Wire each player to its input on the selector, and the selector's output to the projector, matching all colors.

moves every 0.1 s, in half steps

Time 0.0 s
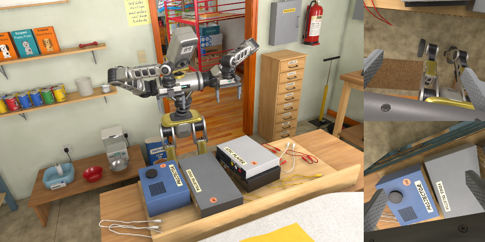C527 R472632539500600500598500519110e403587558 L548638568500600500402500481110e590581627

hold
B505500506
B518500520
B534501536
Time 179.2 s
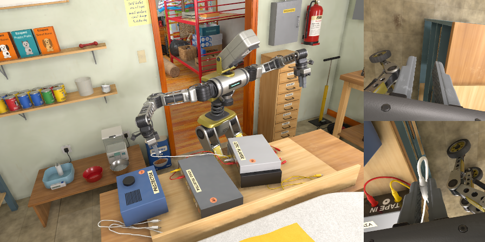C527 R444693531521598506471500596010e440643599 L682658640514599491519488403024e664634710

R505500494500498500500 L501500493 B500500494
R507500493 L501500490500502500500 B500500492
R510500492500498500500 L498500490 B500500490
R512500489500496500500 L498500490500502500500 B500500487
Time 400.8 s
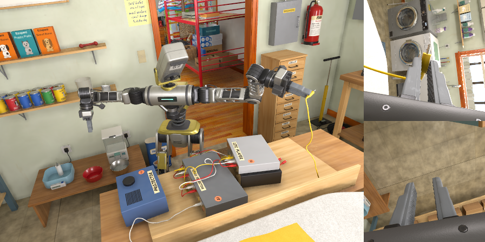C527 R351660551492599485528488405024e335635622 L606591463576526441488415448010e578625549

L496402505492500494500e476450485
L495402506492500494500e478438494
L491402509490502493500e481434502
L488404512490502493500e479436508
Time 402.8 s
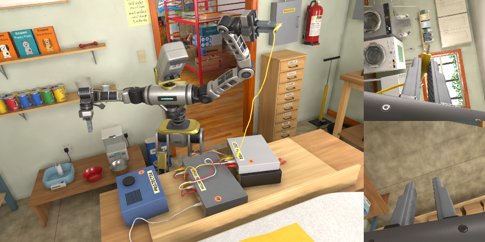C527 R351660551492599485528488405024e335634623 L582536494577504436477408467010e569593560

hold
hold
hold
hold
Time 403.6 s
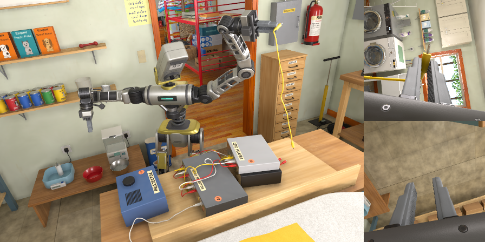C527 R351660551492599485528488405024e335634623 L583537494577504436477408467010e569593560

hold
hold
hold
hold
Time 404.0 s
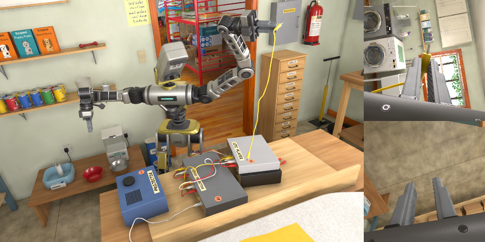C527 R351660551492599485528488405024e335634623 L583537494577504436477408467010e569593560

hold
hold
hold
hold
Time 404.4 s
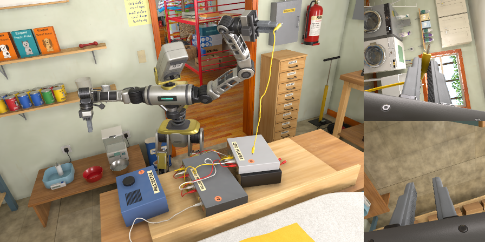C527 R351660551492599485528488405024e335634623 L583537494577504436477408467010e569593560

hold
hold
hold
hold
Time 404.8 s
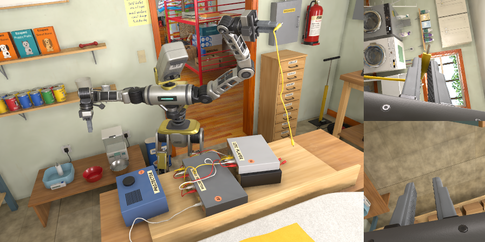C527 R351660551492599485528488405024e335634623 L583537494577504436477408467010e569593560

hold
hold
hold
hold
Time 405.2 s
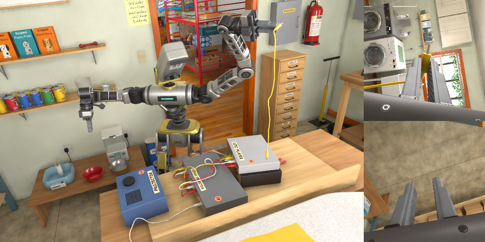C527 R351660551492599485528488405024e335634623 L583537494577504436477408467010e569593560

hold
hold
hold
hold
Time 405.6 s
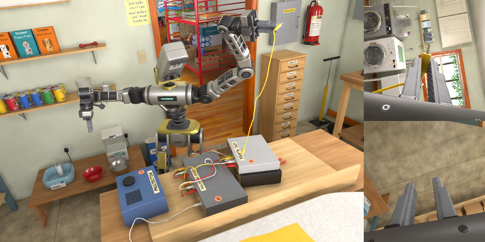C527 R351660551492599485528488405024e335634623 L583537494577504436477408467010e569593560

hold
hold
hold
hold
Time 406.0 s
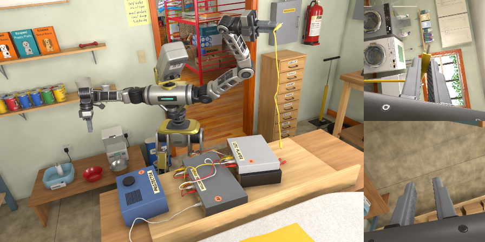C527 R351660551492599485528488405024e335634623 L583537494577504436477408467010e569593560

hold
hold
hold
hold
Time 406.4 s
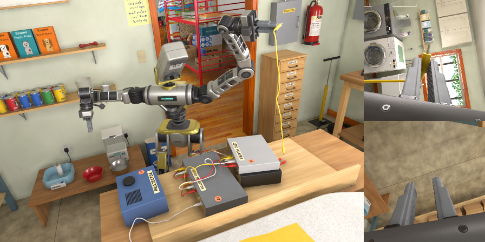C527 R351660551492599485528488405024e335634623 L583537494577504436477408467010e569593560

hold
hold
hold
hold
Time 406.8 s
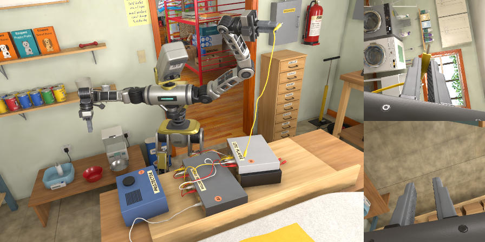C527 R351660551492599485528488405024e335634623 L583537494577504436477408467010e569593560

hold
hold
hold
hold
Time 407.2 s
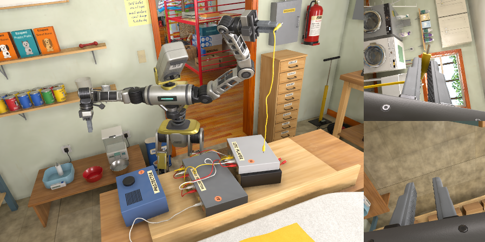C527 R351660551492599485528488405024e335634623 L583537494577504436477408467010e569593560

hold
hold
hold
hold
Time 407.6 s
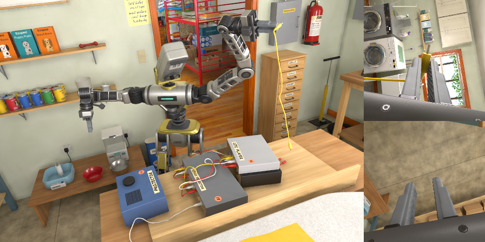C527 R351660551492599485528488405024e335634623 L583537494577504436477408467010e569593560

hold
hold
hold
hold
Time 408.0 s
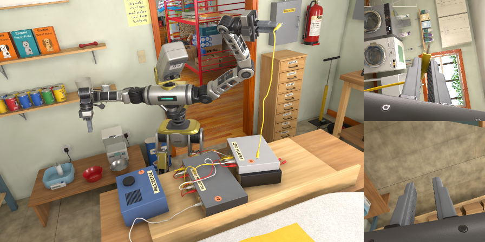C527 R351660551492599485528488405024e335634623 L583537494577504436477408467010e569593560

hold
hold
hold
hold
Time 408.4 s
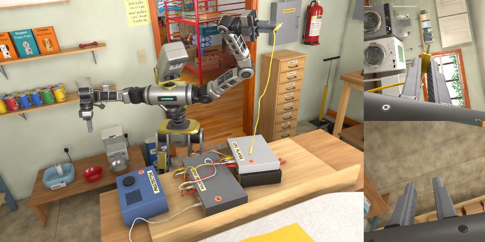C527 R351660551492599485528488405024e335634623 L583537494577504436477408467010e569593560

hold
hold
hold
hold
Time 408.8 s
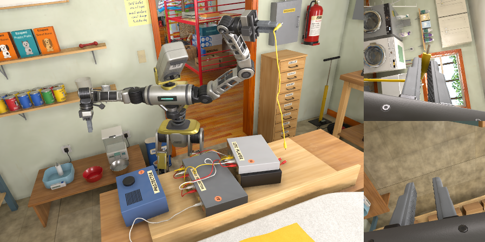C527 R351660551492599485528488405024e335634623 L583537494577504436477408467010e569593560

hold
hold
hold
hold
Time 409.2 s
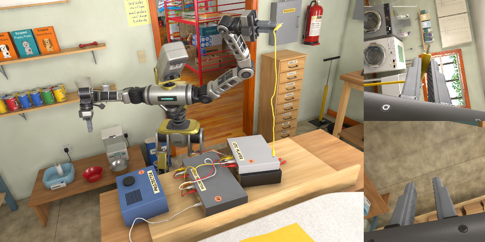C527 R351660551492599485528488405024e335634623 L583537494577504436477408467010e569593560

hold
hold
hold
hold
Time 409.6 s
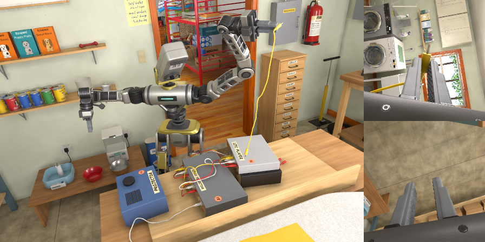C527 R351660551492599485528488405024e335634623 L583537494577504436477408467010e569593560

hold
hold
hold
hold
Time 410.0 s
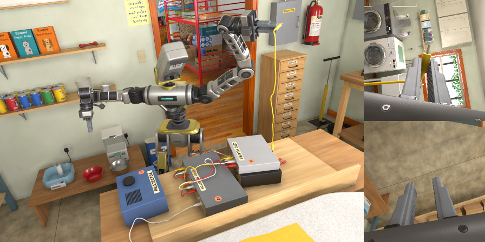C527 R351660551492599485528488405024e335634623 L583537494577504436477408467010e569593560

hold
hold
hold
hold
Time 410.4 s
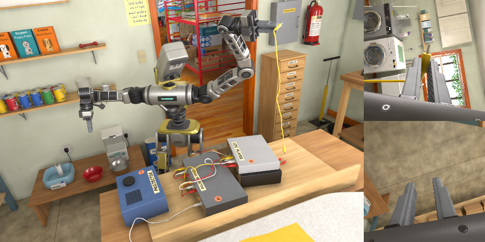C527 R351660551492599485528488405024e335634623 L583537494577504436477408467010e569593560

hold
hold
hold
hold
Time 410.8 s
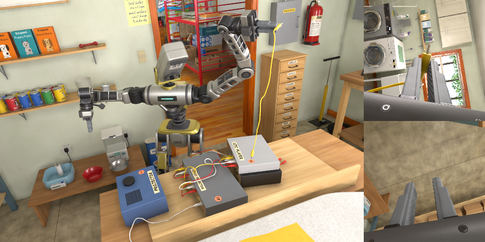C527 R351660551492599485528488405024e335634623 L583537494577504436477408467010e569593560

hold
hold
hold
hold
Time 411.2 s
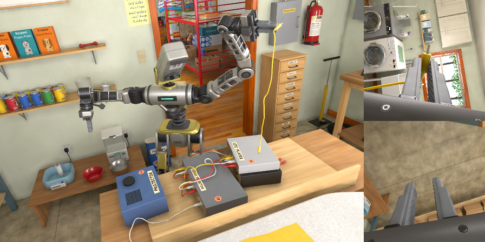C527 R351660551492599485528488405024e335634623 L583537494577504436477408467010e569593560

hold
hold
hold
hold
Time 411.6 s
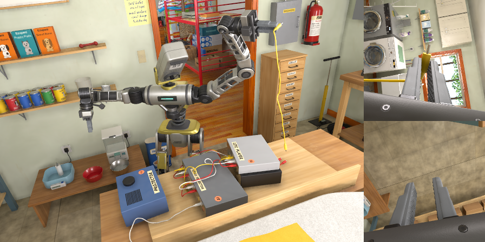C527 R351660551492599485528488405024e335634623 L583537494577504436477408467010e569593560

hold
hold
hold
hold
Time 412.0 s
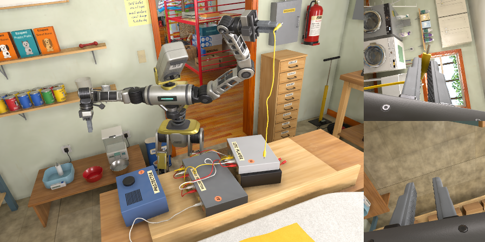C527 R351660551492599485528488405024e335634623 L583537494577504436477408467010e569593560

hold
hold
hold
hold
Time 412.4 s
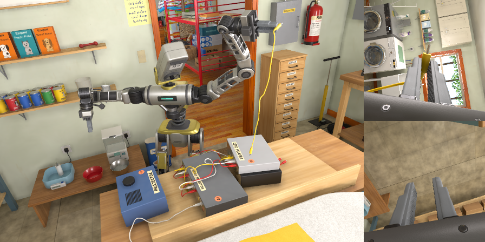C527 R351660551492599485528488405024e335634623 L583537494577504436477408467010e569593560

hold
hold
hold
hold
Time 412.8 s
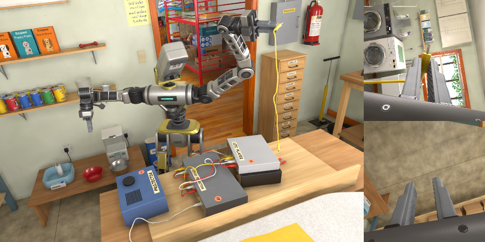C527 R351660551492599485528488405024e335634623 L583537494577504436477408467010e569593560

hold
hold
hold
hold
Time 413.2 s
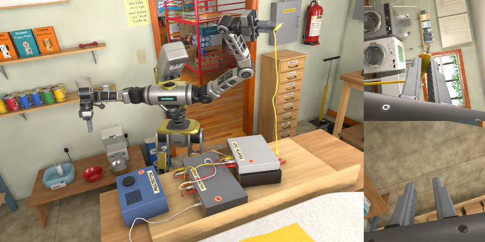C527 R351660551492599485528488405024e335634623 L583537494577504436477408467010e569593560

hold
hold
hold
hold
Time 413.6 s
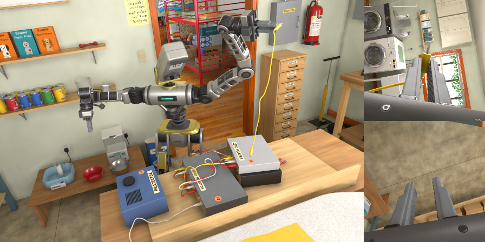C527 R351660551492599485528488405024e335634623 L583537494577504436477408467010e569593560

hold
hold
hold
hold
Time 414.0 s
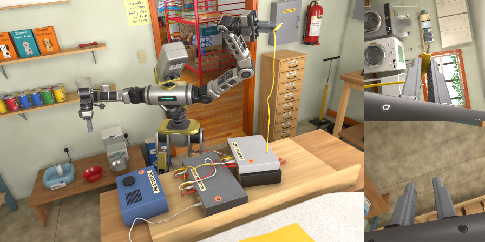C527 R351660551492599485528488405024e335634623 L583537494577504436477408467010e569593560

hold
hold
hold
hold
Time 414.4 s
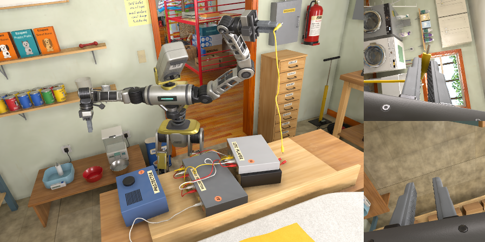C527 R351660551492599485528488405024e335634623 L583537494577504436477408467010e569593560

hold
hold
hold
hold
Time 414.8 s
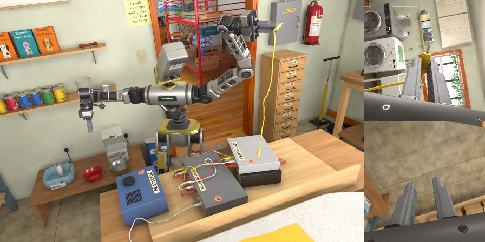C527 R351660551492599485528488405024e335634623 L583537494577504436477408467010e569593560

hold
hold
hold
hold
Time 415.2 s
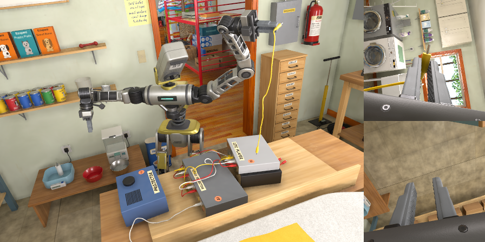C527 R351660551492599485528488405024e335634623 L583537494577504436477408467010e569593560

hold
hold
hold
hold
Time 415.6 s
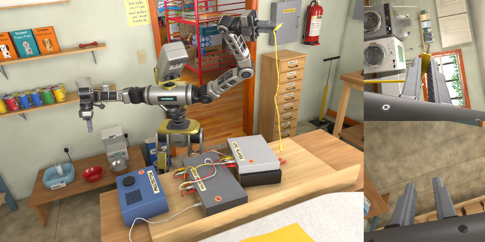C527 R351660551492599485528488405024e335634623 L583537494577504436477408467010e569593560

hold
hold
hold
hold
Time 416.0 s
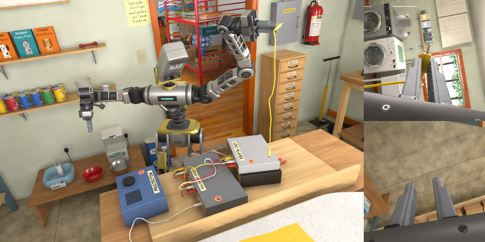C527 R351660551492599485528488405024e335634623 L583537494577504436477408467010e569593560

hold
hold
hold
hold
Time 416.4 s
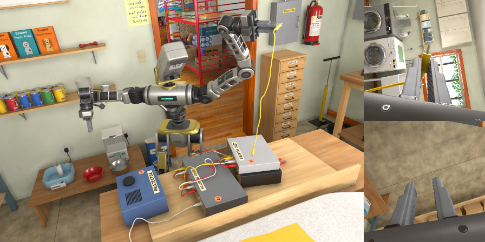C527 R351660551492599485528488405024e335634623 L583537494577504436477408467010e569593560

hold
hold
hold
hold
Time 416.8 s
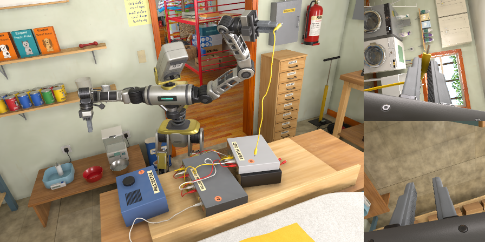C527 R351660551492599485528488405024e335634623 L583537494577504436477408467010e569593560

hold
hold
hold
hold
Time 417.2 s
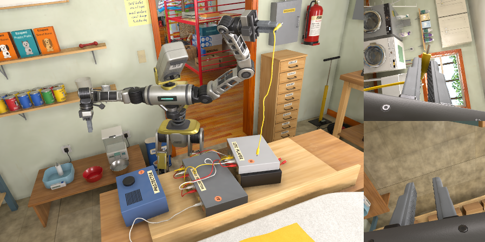C527 R351660551492599485528488405024e335634623 L583537494577504436477408467010e569593560

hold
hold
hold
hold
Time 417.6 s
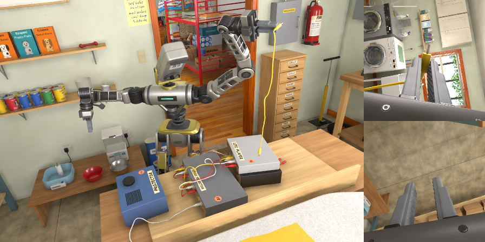C527 R351660551492599485528488405024e335634623 L583537494577504436477408467010e569593560

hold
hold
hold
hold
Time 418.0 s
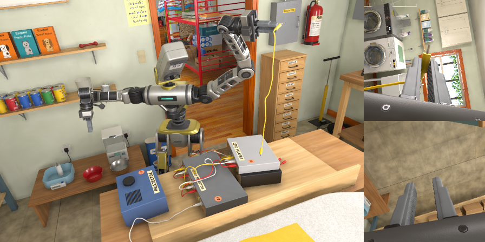C527 R351660551492599485528488405024e335634623 L583537494577504436477408467010e569593560

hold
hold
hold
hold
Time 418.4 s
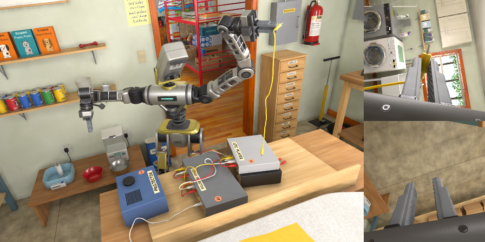C527 R351660551492599485528488405024e335634623 L583537494577504436477408467010e569593560

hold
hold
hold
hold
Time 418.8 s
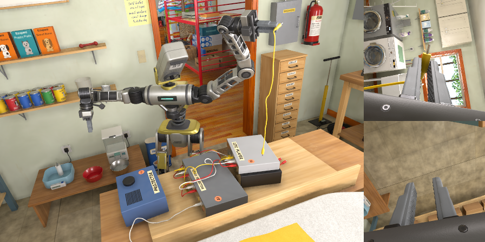C527 R351660551492599485528488405024e335634623 L583537494577504436477408467010e569593560

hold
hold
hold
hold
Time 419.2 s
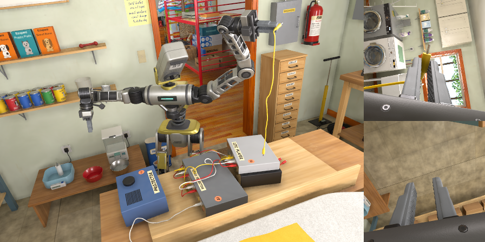C527 R351660551492599485528488405024e335634623 L583537494577504436477408467010e569593560

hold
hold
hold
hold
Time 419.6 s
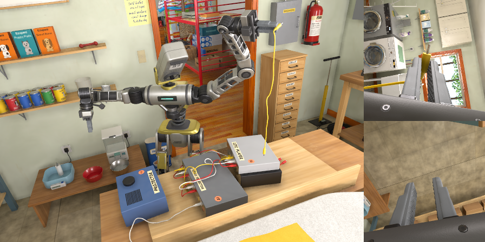C527 R351660551492599485528488405024e335634623 L583537494577504436477408467010e569593560

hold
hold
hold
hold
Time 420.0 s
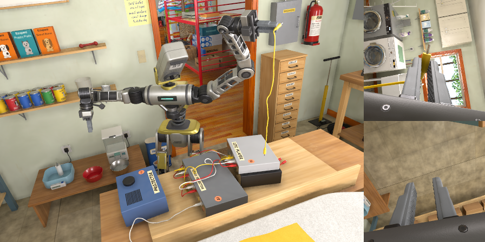C527 R351660551492599485528488405024e335634623 L583537494577504436477408467010e569593560

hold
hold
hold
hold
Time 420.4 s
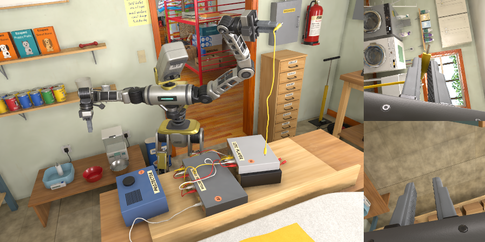C527 R351660551492599485528488405024e335634623 L583537494577504436477408467010e569593560

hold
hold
L492520503503506499500
L483542503505512498500
L479558503505516498500
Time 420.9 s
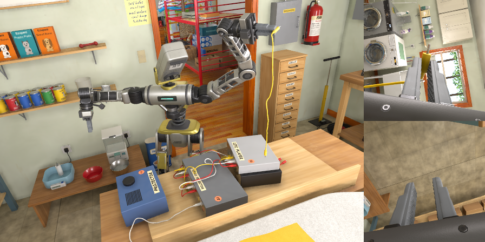C527 R351660551492599485528488405024e335634623 L581541494574504433475409467010e572596561

L474564503507518499500
L469568501507520499500
L467570496505520503500
L462576482500520513500
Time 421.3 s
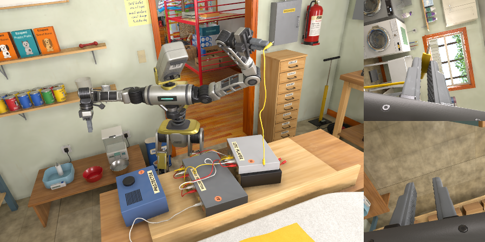C527 R351660551492599485528488405024e335634623 L574555494564507424470410467010e579605563

L453580467495522524500
L441588451493524539500
L434596438492526549500
L429600434494530555500e510530498
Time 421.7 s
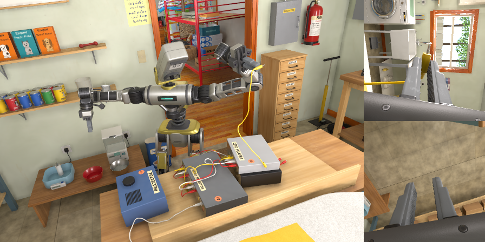C527 R351660551492599485528488405024e335634623 L563573485547517413489404475010e582613561

L429600434496532556500
L428598436500532557500
L426598437505532555500
L426600441513524552500
